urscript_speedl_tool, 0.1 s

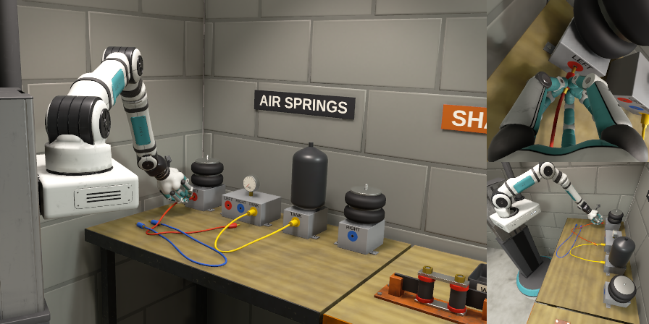R -204 529 1893, 45 69 56, 61 22 -76, 9, tips 0 -12 144, 10 -4 144, 6 9 143, -6 14 145, -13 -7 145. Base. Camera 591, 1 20 98, 100 -3 0

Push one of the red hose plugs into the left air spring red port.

speedl(in_tool([0.009, -0.004, 0.019, 0.00, 0.00, 0.00]), a=5)
rq_move(255)
set_thumb([0.000, 0.000, 0.000])
set_index([0.000, 0.000, 0.000])
set_middle([0.000, 0.000, 0.000])
set_ring([0.000, 0.000, 0.000])
set_little([0.000, 0.000, 0.000])
set_base([0.000, 0.000, 0.00])
